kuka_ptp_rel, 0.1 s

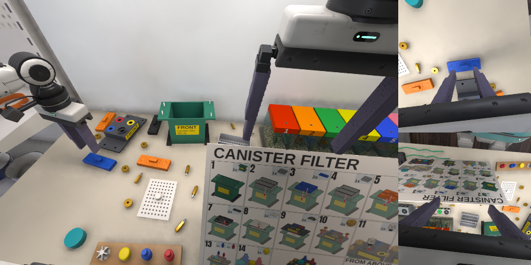R joints 117 29 -81 105 -61 103 -99, 362 -91 320, 1 0 -100, 0 100 0, 128. L joints 76 76 -76 99 87 -91 16, 426 441 94, 0 0 -100, 12 99 0, 46. Torso joints 395. Base. Head 12 45. Camera 149 17 516, 69 14 -71, 20 -98 0

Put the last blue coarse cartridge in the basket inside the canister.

L: PTP_REL {A1 -0.49, A2 -0.12, A3 -0.17, A4 -0.11, A5 -0.24, A6 0.63, A7 0.02}
